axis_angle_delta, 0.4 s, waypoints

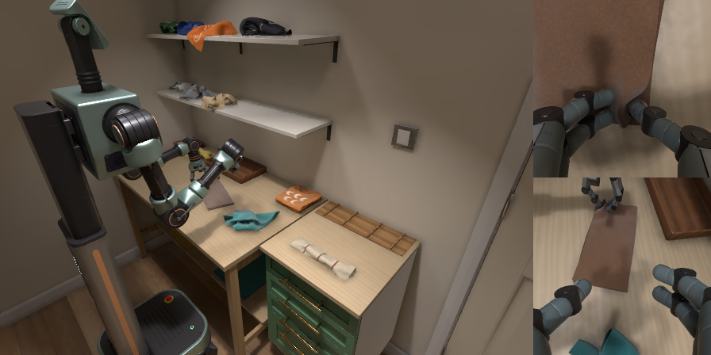R 467 -81 201, 25 62 -74, 97 -16 18, 59, tips 0 -39 146, 12 37 147, -12 37 147. L 499 200 25, 8 -7 -99, -93 34 -10, 14, tips 0 16 145, 12 -15 146, -12 -15 146. Base. Camera -213 -1068 816, 60 64 -48, 72 -70 -3

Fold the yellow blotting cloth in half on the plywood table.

right position: 0.0 0.0 0.0; rotation: 0.30 0.85 -0.44 0.2; gripper: 5.9; thumb: 0.0 0.0 0.0; index: 0.0 0.0 0.0; middle: 0.0 0.0 0.0
left position: -0.5 0.2 0.0; rotation: -0.06 1.00 -0.03 2.4; gripper: 2.7; thumb: 0.0 0.8 0.0; index: 0.0 -0.7 0.0; middle: 0.0 -0.8 0.0
base: 0.0 0.0 0.0
